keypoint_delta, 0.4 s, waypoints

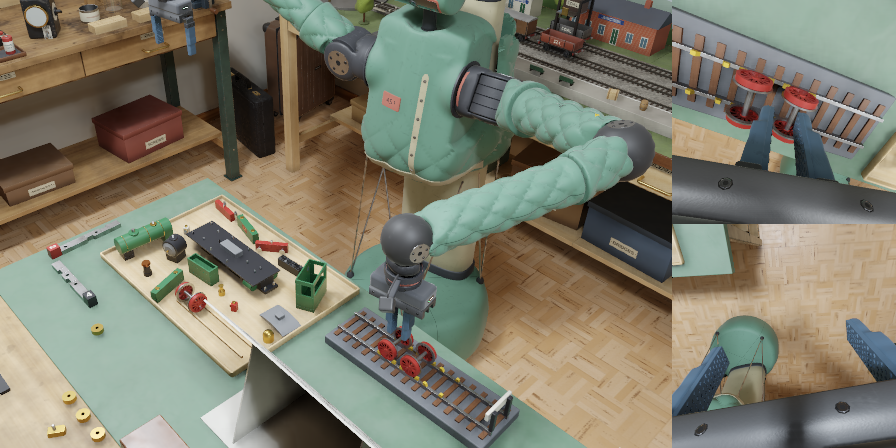R -405 716 1726, 0 100 0, -79 0 61, 110. L 122 931 927, 0 100 0, -80 0 60, 20. Base. Camera 1047, 0 60 80, 100 -1 0

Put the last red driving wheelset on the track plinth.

R498501500 L397475543490500489511500510 B500499500
